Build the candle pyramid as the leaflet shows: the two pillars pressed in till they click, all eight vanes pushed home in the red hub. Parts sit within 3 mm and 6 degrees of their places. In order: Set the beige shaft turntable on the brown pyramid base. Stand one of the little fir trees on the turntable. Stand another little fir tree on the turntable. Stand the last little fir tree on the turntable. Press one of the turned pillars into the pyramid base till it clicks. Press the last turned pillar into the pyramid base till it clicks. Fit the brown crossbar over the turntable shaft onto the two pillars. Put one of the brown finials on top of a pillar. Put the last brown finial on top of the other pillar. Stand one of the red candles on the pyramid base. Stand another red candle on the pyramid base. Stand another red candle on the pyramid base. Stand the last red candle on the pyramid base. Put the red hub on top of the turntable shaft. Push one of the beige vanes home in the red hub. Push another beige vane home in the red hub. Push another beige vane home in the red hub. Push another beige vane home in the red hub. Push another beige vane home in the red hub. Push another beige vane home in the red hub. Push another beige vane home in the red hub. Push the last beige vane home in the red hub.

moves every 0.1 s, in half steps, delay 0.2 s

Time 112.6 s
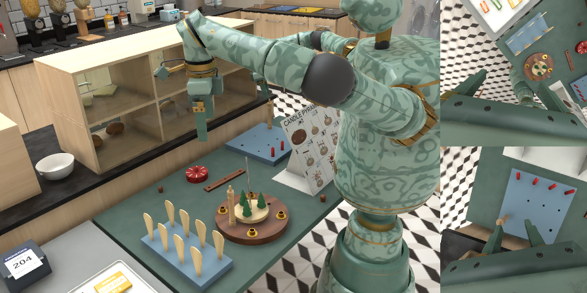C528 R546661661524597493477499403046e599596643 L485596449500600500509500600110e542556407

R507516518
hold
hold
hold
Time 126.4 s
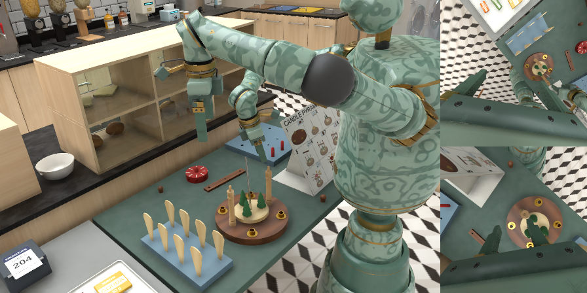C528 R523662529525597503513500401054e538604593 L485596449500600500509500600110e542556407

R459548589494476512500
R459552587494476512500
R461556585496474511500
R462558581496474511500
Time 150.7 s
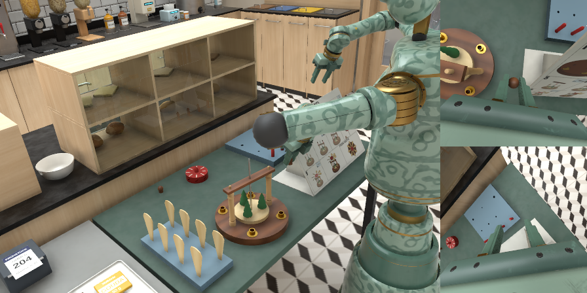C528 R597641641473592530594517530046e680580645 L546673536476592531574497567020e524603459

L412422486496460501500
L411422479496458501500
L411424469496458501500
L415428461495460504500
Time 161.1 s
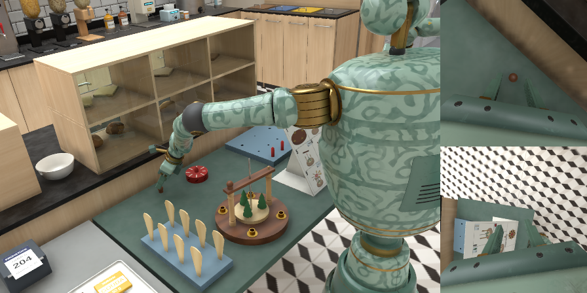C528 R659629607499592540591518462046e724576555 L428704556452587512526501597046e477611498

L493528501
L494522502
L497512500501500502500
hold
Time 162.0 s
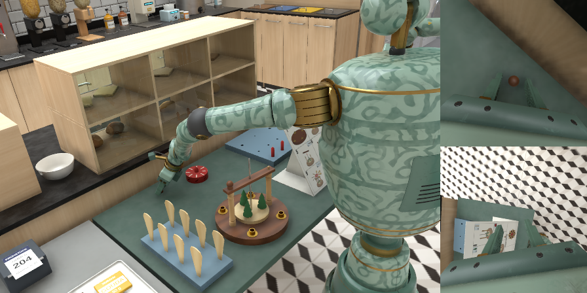C528 R659629607499592540591518462046e724576555 L426711556451586513526500597046e479616501

L500500500500500500480
hold
hold
hold
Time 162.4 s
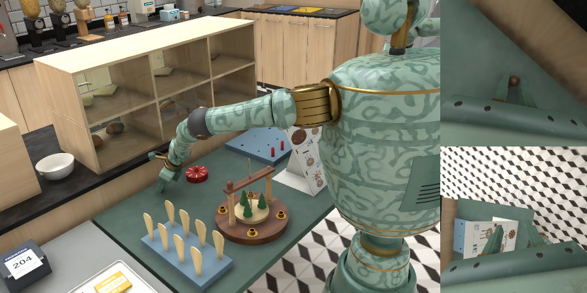C528 R659629607499592540591518462046e724576555 L426711557451586513526501597020e479616501

hold
L500484500
L500470500
L504466499493508498500
L510472497488518497500
L518472493483526495500
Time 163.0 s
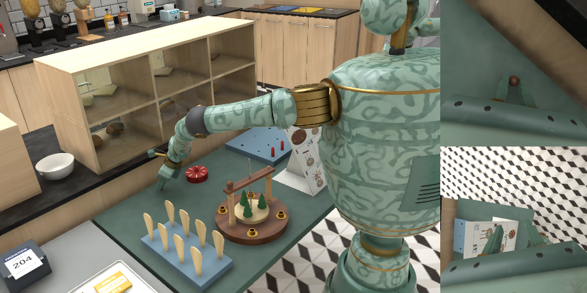C528 R659629607499592540591517462046e724576555 L426707557451586513527501596020e478614500

L522470490481530495500
L528470488478532495500
L531472488478532495500
L534474488478534492500
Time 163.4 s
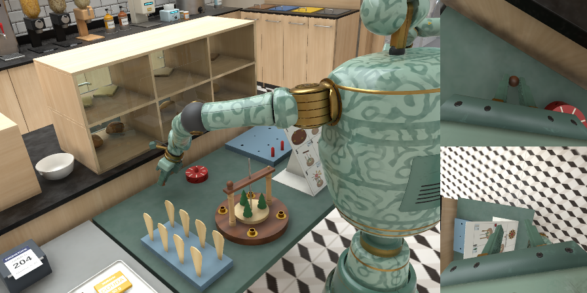C528 R659629607499592540591517462046e724576555 L430701555456589510545512589020e476609496

L536476487478534492500
L536478487479534493500e494480487
L536478487481534492500e496478485
L537478486483534491500
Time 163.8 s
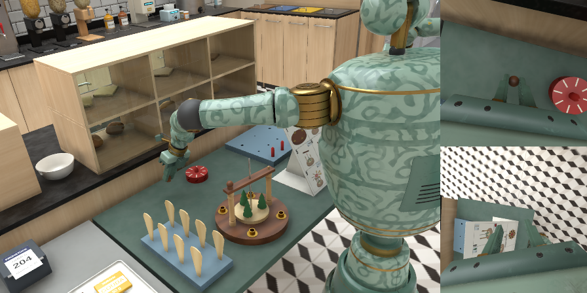C528 R659629607499592540591517462046e724576555 L437696553463593506565522572020e474605492

L536480484483534491500
L537482486483534491500
L537480486483536491500
L537480486483536491500
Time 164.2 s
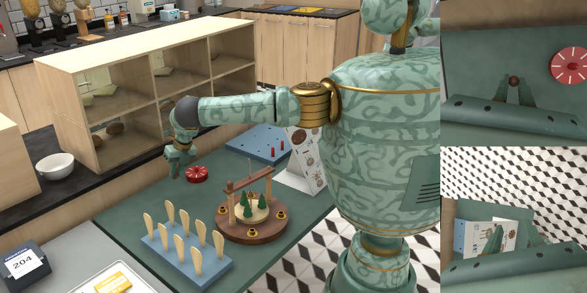C528 R659629607499592540591517462046e724576555 L445692550469595503582525551020e473602488

L537480486484536490500
L537480486486534488500
L539480484487536490500
L539482484487536490500
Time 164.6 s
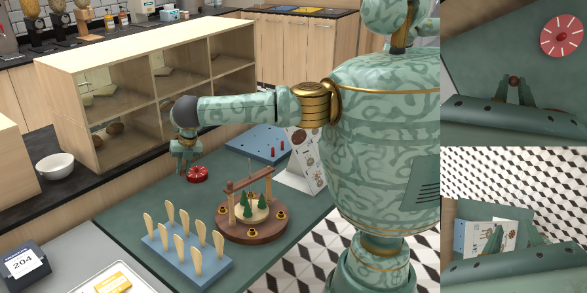C528 R659629607499592540591517462046e724576555 L453687547476597499594523524020e472600485

L540482486486536488500
L537482486487536487500
L537482486488536489500
L539482484490536488500
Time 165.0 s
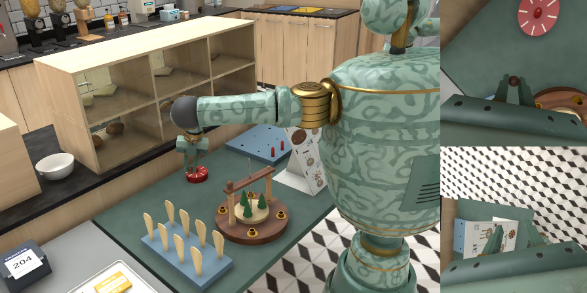C528 R659629607499592540591517462046e724576555 L462683544484599495599516494020e472598481

L540482486490536488500
L540482486492536486500
L539482484492536486500
L539482484492536486500
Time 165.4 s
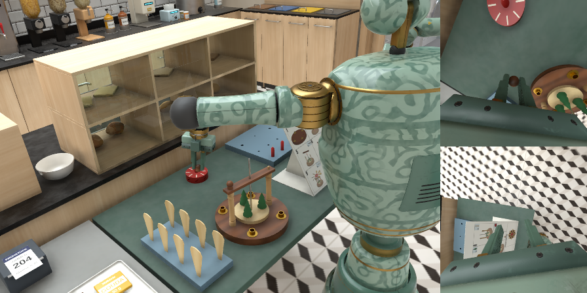C528 R659629607499592540591518462046e724576555 L470679541491599491594506467020e472597479

L539482484492536486500
L540484486493536485500
L540484486495536484500
L539482484496538485500e499490496
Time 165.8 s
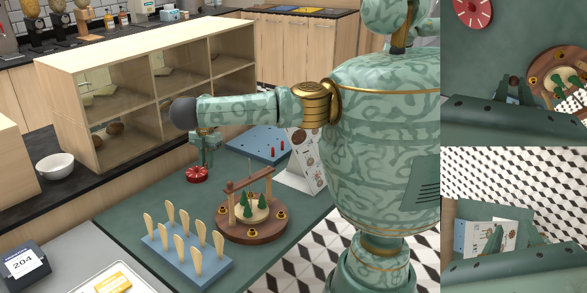C528 R659629607499592540591517462046e724576555 L477676538497599488584496446020e471597477

L539482484496536485500
L540482486496536485500
L542484485496536483500
L540484483498536484500
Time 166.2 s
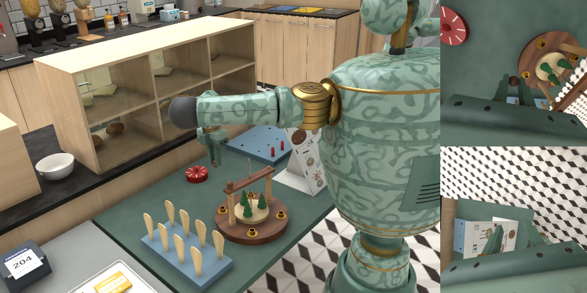C528 R659629607499592540591518462046e724576555 L485673535504599485566486426020e471596476

L540484483499536483500
L539484484499536483500
L539484484499536483500
L540484486501536482500
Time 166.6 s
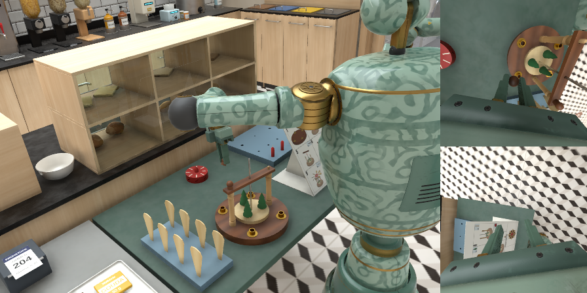C528 R659629607499592540591518462046e724576555 L495669531512597481539478411020e471596474

L540484483501536482500
L540484483502536480500
L540486483502534480500
L542486485502534480500
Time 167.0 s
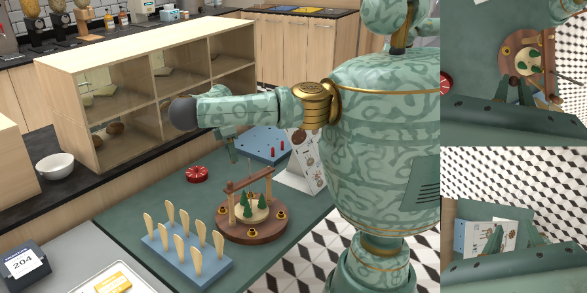C528 R659629607499592540591518462046e724576555 L503666528519596478511475404020e471596474

L542486485503534482500
L542486485505536481500
L540488483507534479500
L540488483507534479500
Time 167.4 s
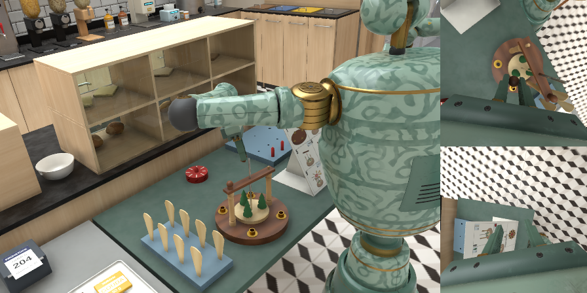C528 R659629607499592540591517462046e724576555 L512663525526593474483478404020e471596474

L540488483507534479500
L540490483507532479500
L542492482507532479500
L540494483507530479500
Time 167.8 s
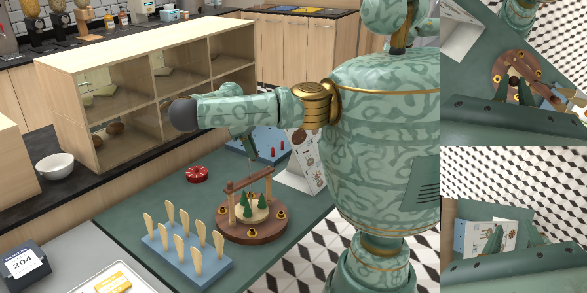C528 R659629607499592540591518462046e724576555 L519661522532590472460486409020e471596473

L536498484508528481500
L530506486507520487500
L526512487504510492500
L515508490502504496500
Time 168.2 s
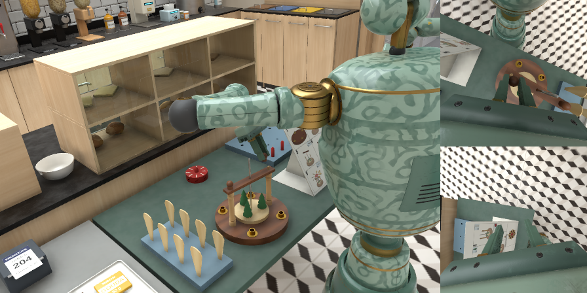C528 R659629607499592540591518462046e724576555 L527660519538587469441497419020e471597474

L505502496
L500500500
hold
hold
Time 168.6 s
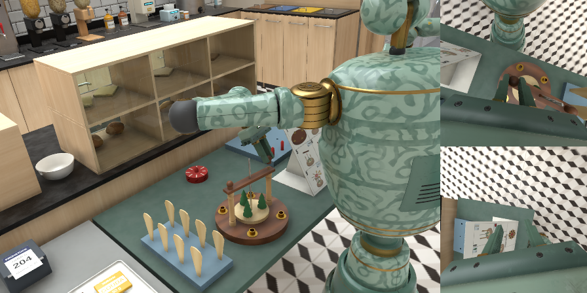C528 R659629607499592540591518462046e724576555 L529662517540586469439500421020e471598474

L500506500
L499512498
L499516498
L500516500
L500518500
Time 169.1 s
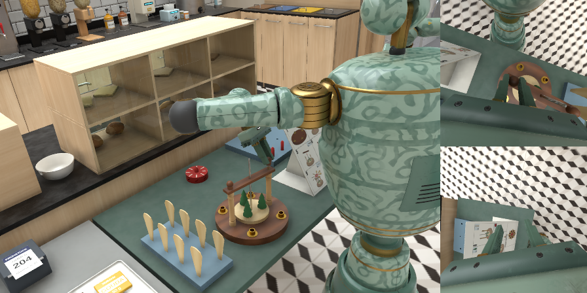C528 R659629607499592540591518462046e724576555 L529664517540586469439500421020e471598475

L502520499e501500507
L500516500e501498507
hold
hold
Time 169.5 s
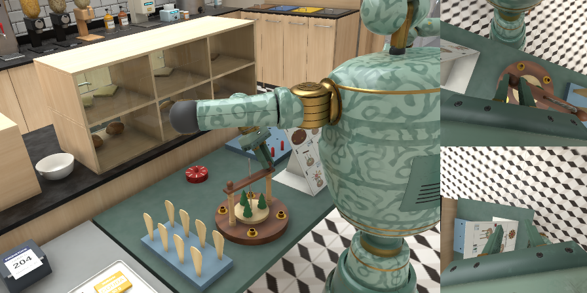C528 R659629607499592540591518462046e724576555 L529668517540586469439500421020e471599476

hold
L499502498500500500518
hold
hold
L502498499
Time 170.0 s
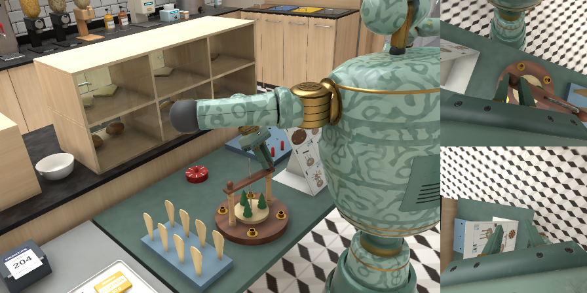C528 R659629607499592540591518462046e724576555 L529668517540586469439500421025e471598476

hold
hold
hold
L498490501
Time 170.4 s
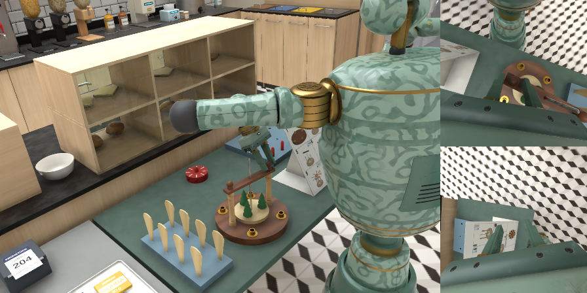C528 R659629607499592540591518462046e724576555 L529668517540586469439500421038e471598476

L495478504
L494468505
L492462506
L493462521500494500500
L496468539500486503500
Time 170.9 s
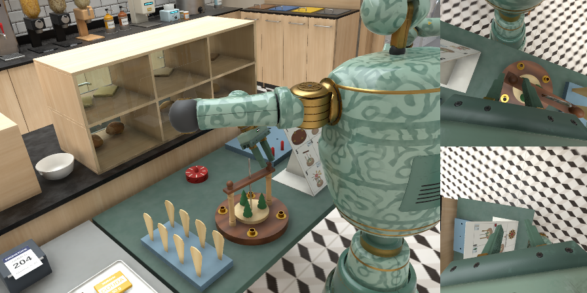C528 R659629607499592540591518462046e724576555 L529664518540586469439500421038e471598475

L502486567501476504500
L508502591501470504500
L512518605501466504500
L515526611502464503500e515500580
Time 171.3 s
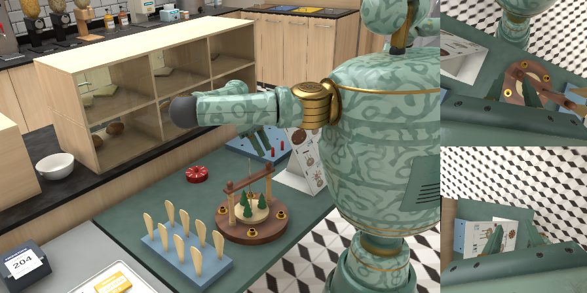C528 R659629607499591540591518462046e724576555 L528658526541587473446499416038e472596479

L516532610504464502500e520500579
L516536610504464502500e522510572
L515540608504464502500e526518571
L517542607504464502500
